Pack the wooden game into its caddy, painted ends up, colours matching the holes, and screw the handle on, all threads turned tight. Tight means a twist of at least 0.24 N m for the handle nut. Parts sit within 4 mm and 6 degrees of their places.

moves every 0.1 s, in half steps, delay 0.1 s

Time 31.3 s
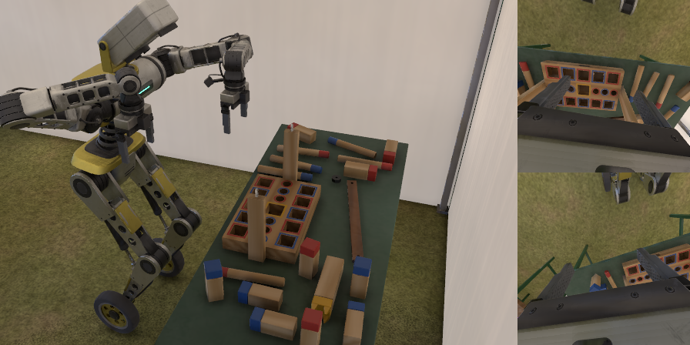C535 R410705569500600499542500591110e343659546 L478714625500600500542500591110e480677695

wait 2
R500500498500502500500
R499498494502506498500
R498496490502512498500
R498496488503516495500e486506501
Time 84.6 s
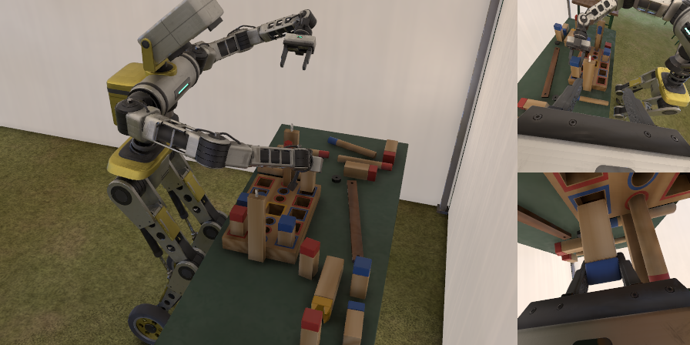C535 R540753622524561575405500531045e466694552 L527693691473550418405500531071e480695760

R498502500
R498504498
R498514498
R500522498
R500532500
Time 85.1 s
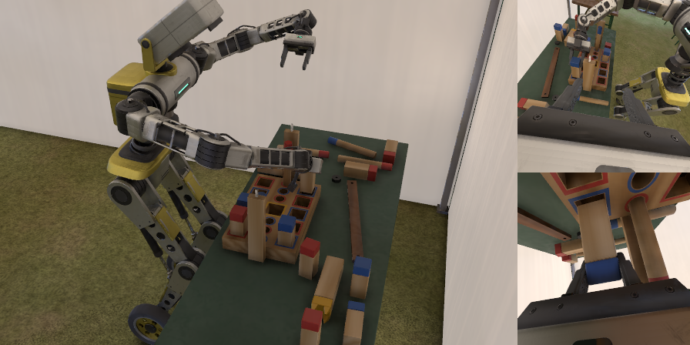C535 R540755622524561575405500531045e466696553 L527693691473550418405500531071e480695760

R500540500
R500536500
R500528500500500500511
R498514500
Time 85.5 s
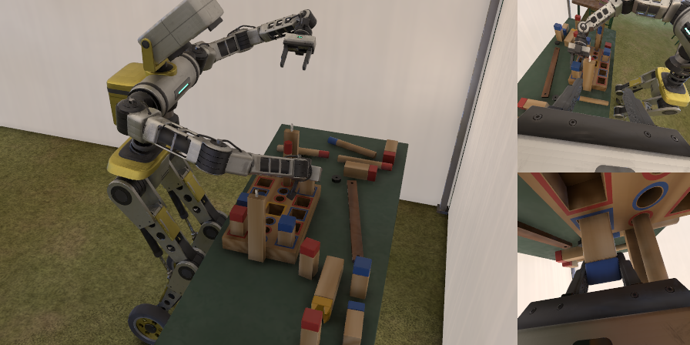C535 R540763622524561575405500531045e466700554 L527693691473550418405500531071e480695760

R500504500
hold
R500496500
R500476500
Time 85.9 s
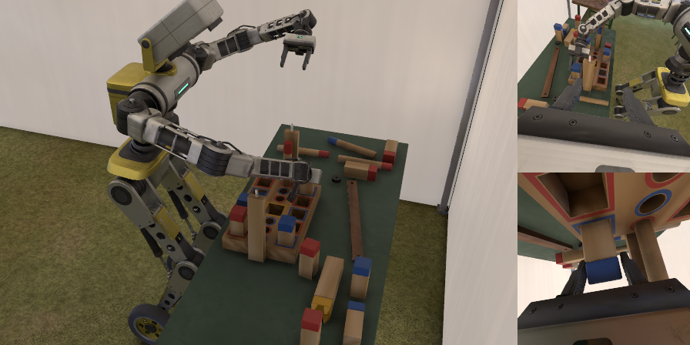C535 R540764622524561575405500530056e466702555 L527693691473550418405500531071e480695760

R500450500
R500420500
R500396500500500500506
R500384500
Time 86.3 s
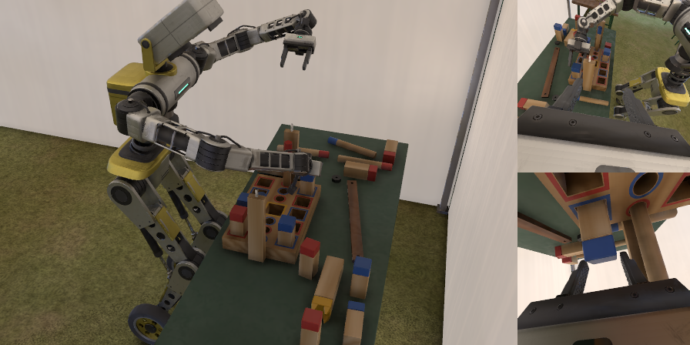C535 R540751622524561575405500531056e465690551 L527693691473550418405500531071e480695760

R500382500500500500513
R500382502
R502382500500500500514
R500382500
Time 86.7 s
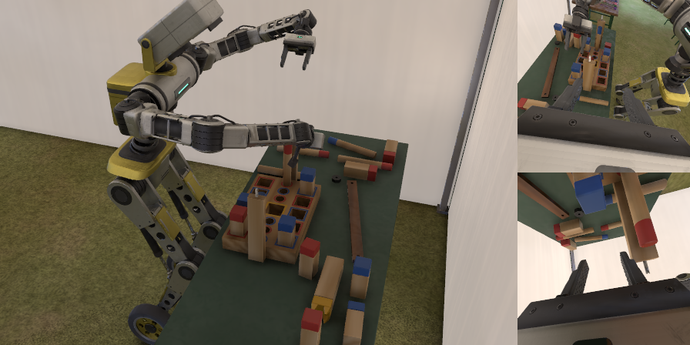C535 R540724622525562575405500531058e462675550 L527693691473550418405500531071e480695760

R500380502
R500384502
R502394500
R502418500
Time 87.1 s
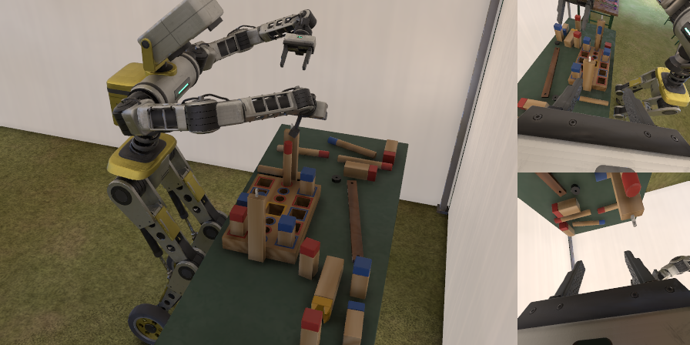C535 R540698622525562575405500531070e460663553 L527693691473550418405500531071e480695760

R500444502
R500474502
R500492500
hold
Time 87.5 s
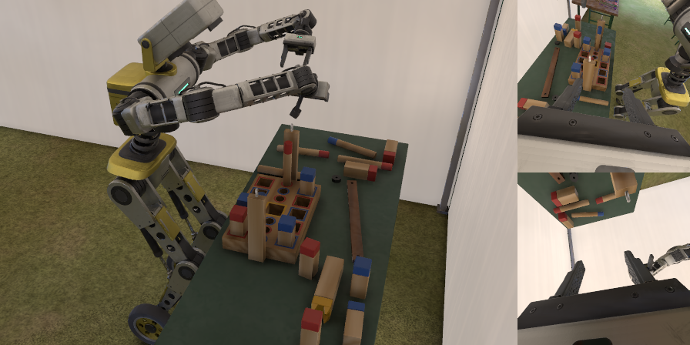C535 R540688622525562575405500531070e460660555 L527693691473550418405500531071e480695760

hold
R500502500
R500510500e501506504 L500510500e500510500
R500524500e501520504 L500524500e500526500
R502538500e500536502 L500538500e500538500
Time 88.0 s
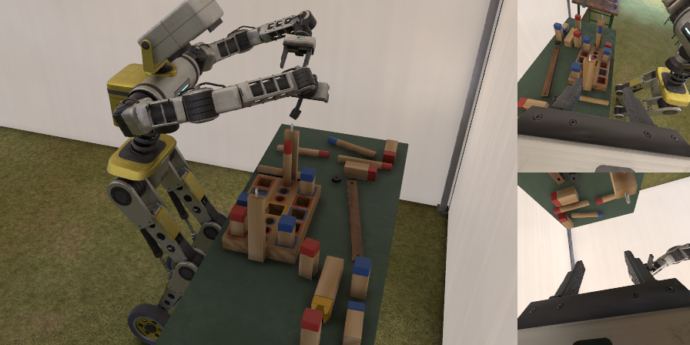C535 R540690622524562575405500531070e460660555 L527695691473550418405500531071e480696760

R502550500e502546500 L500548500e498544500
R500554500e502548498 L500552500e496546503
R500546500e502544500 L500548500e498544500
R500542500e500542500 L500542500e500542500
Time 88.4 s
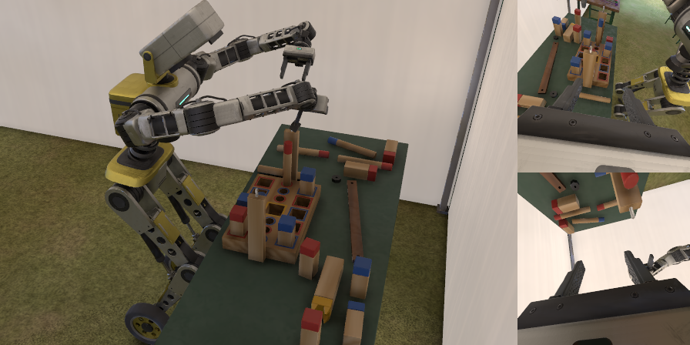C535 R540702622524562575405500531070e460672555 L527707691473550418405500531071e479707760

R500542500e500542500 L500542500e500542500
R500540500e500540502 L500538500e500542500
R500528500e501538504 L500528500e504540497
R498512500 L500512500e504524497
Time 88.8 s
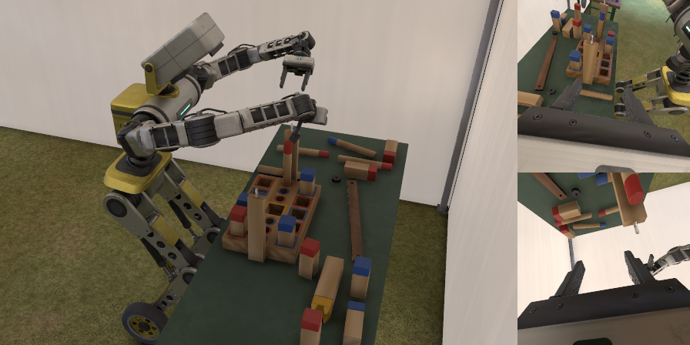C535 R540710622525562575405500531070e460681555 L527715691473550418405500531071e480716760

hold
R500498500
hold
hold
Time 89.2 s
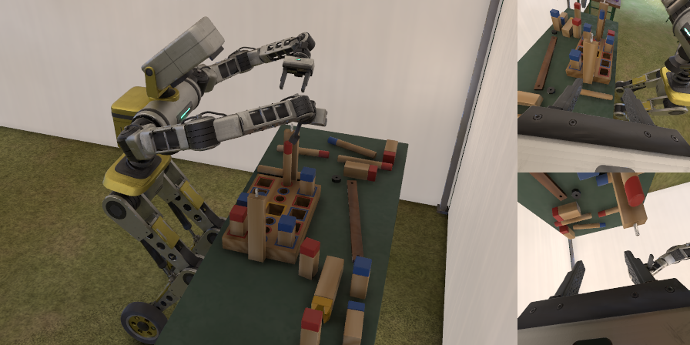C535 R540710622525562575405500531070e460681555 L527715691473550418405500531071e480717760

L500502500 B499500501
B495500510
B489500526
R499500504 L497500505 B483499543
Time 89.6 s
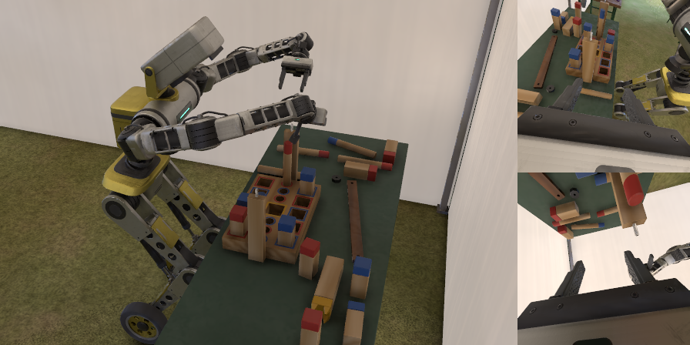C535 R540710625523561575404500529070e460681556 L525716694475550417404499529071e478717761

B479499553
B479499552
B483500541
L502500498 B490500523
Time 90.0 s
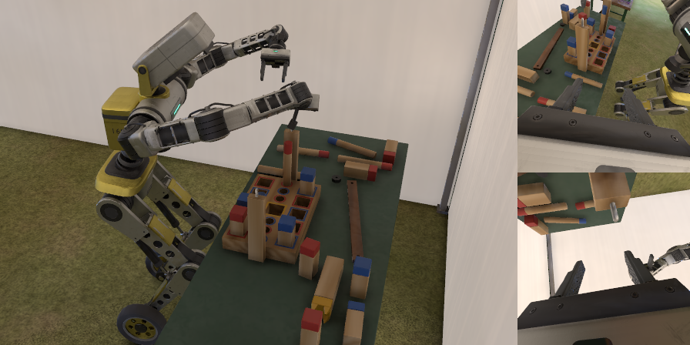C535 R532710650510562578401500513070e466681569 L506716715489550414401500512071e447717774

B494500507
R501500496 L503500495 B488499499
B479500498
R494496499500500500500 L496498501 B479500499
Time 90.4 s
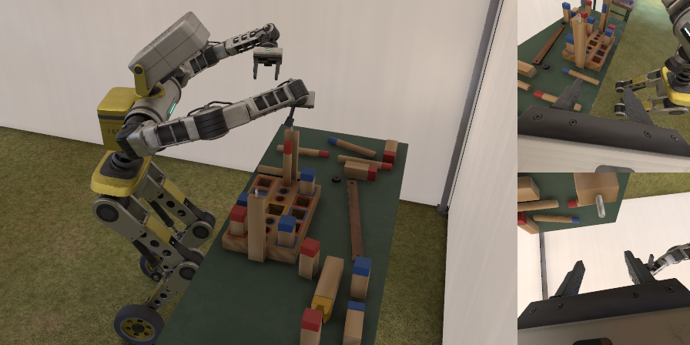C535 R528711651509562578401500512070e464681570 L502716716490550414401499511071e443717774

B489500499
R506504499 L504504499500500500500 B499500490
B502500475
L502500498 B501500459
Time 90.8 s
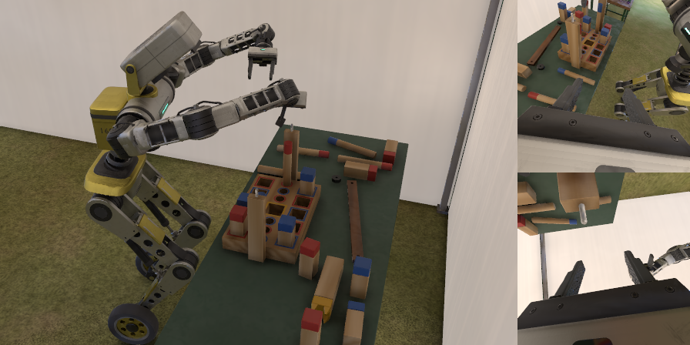C535 R524710649511562578401500514070e457681570 L499716715488550414401500514071e439717775

R497500496 B500500447
B500500438
L500500498 B500500434
B500500434
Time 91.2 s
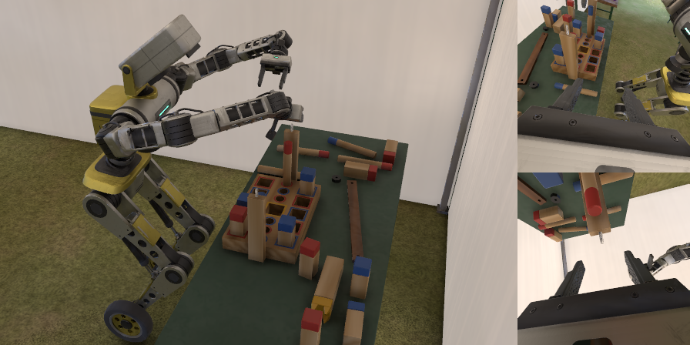C535 R520710622526562574406500533070e438681557 L509716691471550418406500533071e464717761

B499500440
B499500449
L500500502 B500500462
B500500478
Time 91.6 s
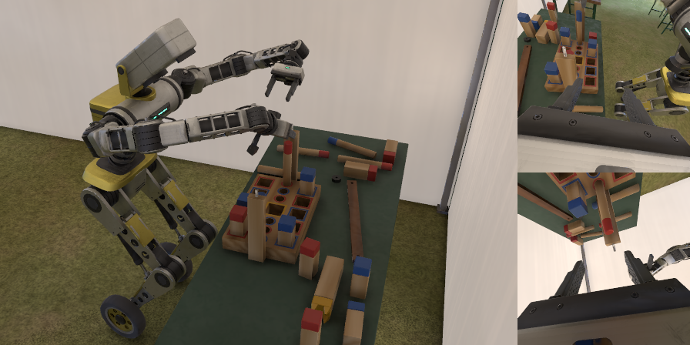C535 R513710602538561569412500548070e422681551 L513716672459550424412500548071e480717748

R502500502 L500500502 B502500493
R501498504 L499500504 B511500501
B524500502
B537500500
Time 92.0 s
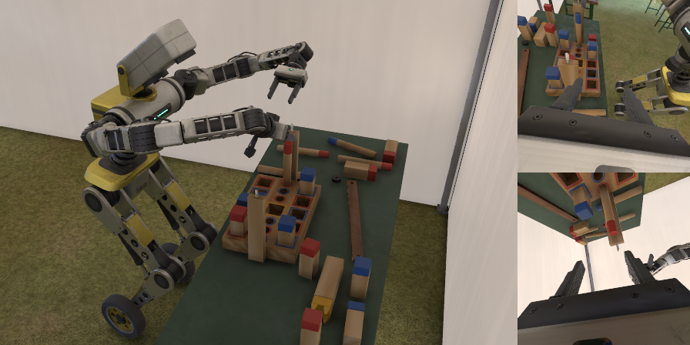C535 R515710600539562569413500549070e423681549 L516715670458550424412500548071e482717746

R504504497 B547500499
R502502500 B555500500
B559500500
B560500500
